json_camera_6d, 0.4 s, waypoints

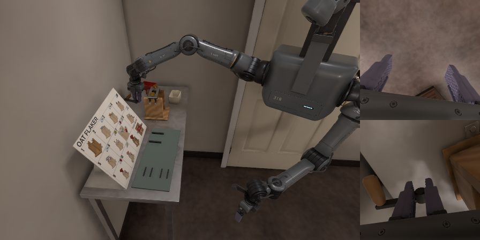R -278 -133 1275, -4 78 62, 95 21 -21, 21. L 321 460 974, -5 78 63, 79 -36 50, 94. Base. Camera 1623, 0 -78 -63
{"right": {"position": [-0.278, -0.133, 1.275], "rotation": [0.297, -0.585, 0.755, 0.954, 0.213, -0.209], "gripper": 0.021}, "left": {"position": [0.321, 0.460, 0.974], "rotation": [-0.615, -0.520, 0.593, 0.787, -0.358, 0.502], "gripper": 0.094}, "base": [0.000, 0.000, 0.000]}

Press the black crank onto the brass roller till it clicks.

{"right": {"position": [-0.258, -0.212, 1.262], "rotation": [0.190, -0.599, 0.778, 0.959, 0.285, -0.015], "gripper": 0.009}, "left": {"position": [0.321, 0.460, 0.973], "rotation": [-0.615, -0.519, 0.593, 0.787, -0.358, 0.502], "gripper": 0.094}, "base": [0.000, 0.000, 0.000]}
